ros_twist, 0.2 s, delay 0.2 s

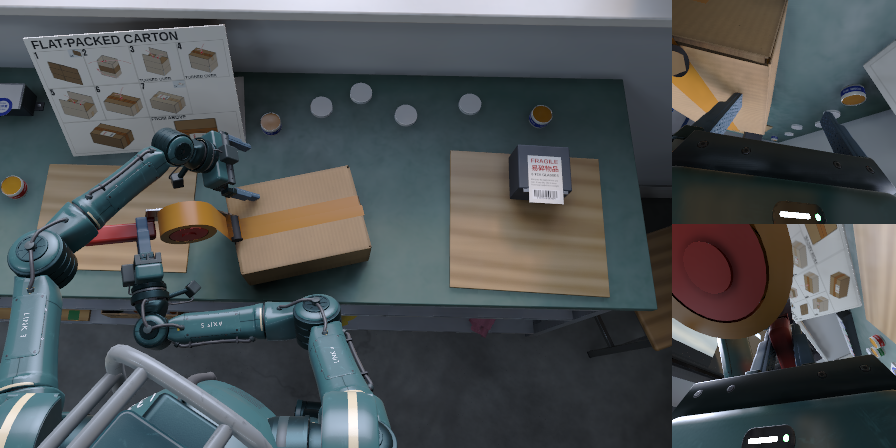R 448 187 221, 97 23 0, -8 35 -93, 22. L 604 0 129, 11 -56 -82, 98 21 -1, 110. Base. Camera 123 -194 1265, 30 0 -95, 1 -100 0

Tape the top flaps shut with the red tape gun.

right_twist: {linear: {x: -0.007, y: 0.024, z: -0.025}, angular: {x: 0.00, y: 0.00, z: 0.00}}
right_gripper: {position: 0.000}
left_twist: {linear: {x: 0.000, y: 0.000, z: 0.000}, angular: {x: 0.00, y: 0.00, z: 0.00}}
left_gripper: {position: 0.110}
cmd_vel: {linear: {x: 0.000, y: 0.000}, angular: {z: 0.00}}
